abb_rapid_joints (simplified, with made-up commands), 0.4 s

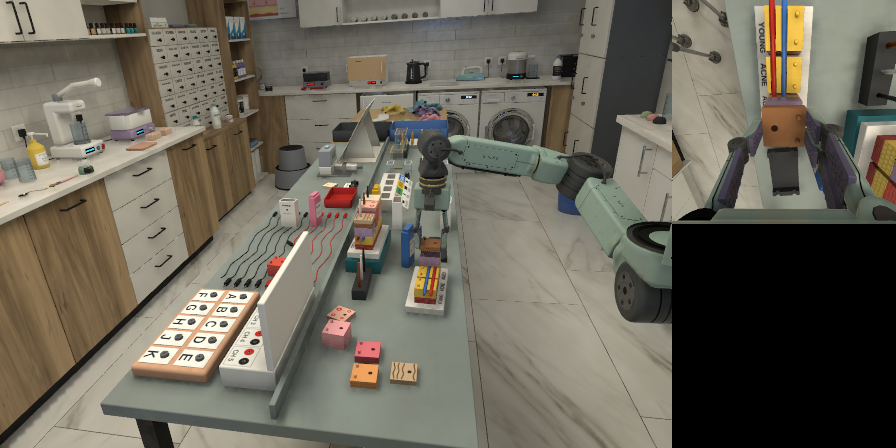R joints 58 105 -74 97 -73 103 -73, 716 -59 121, 0 1 -100, 90 44 1, 49. Torso joints 618. Base. Camera 172 870 631, 63 -67 -39, -75 -66 -6
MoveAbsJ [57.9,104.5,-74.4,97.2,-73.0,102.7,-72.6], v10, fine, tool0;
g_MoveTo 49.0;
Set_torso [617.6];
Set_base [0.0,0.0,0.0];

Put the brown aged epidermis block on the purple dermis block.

MoveAbsJ [57.8,103.5,-75.8,98.1,-74.1,101.8,-72.1], v40, fine, tool0;
g_MoveTo 39.7;
Set_base [0.1,-0.2,0.0];
